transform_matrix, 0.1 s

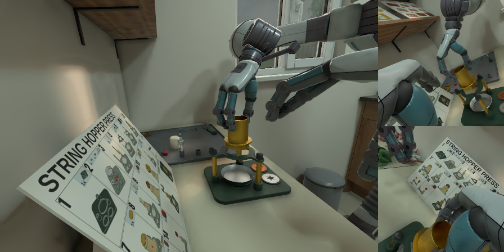R 595 -29 200, 0 -1 -100, 85 52 0, 49, tips 21 22 153, 34 92 155, 8 91 155. L 536 192 233, 26 -36 -90, -51 73 -45, 119, tips 21 14 152, 30 -130 154, 6 -130 154. Base. Camera 742 435 344, -1 -95 -30, -100 4 -7
right matrix: -0.520 0.854 0.005 0.595 0.854 0.520 -0.007 -0.029 -0.008 0.000 -1.000 0.200; gripper: 0.049; thumb: 0.021 0.022 0.153; index: 0.034 0.092 0.155; middle: 0.008 0.091 0.155
left matrix: -0.818 -0.514 0.258 0.536 -0.575 0.733 -0.363 0.192 -0.003 -0.445 -0.895 0.233; gripper: 0.119; thumb: 0.021 0.014 0.152; index: 0.030 -0.130 0.154; middle: 0.006 -0.130 0.154
base: 0.000 0.000 0.000

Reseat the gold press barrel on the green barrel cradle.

right matrix: -0.513 0.858 0.004 0.595 0.858 0.513 -0.007 -0.029 -0.008 0.000 -1.000 0.199; gripper: 0.034; thumb: 0.024 0.054 0.146; index: 0.032 0.075 0.152; middle: 0.008 0.076 0.150
left matrix: -0.818 -0.513 0.258 0.536 -0.575 0.733 -0.363 0.192 -0.003 -0.446 -0.895 0.234; thumb: 0.021 0.013 0.152
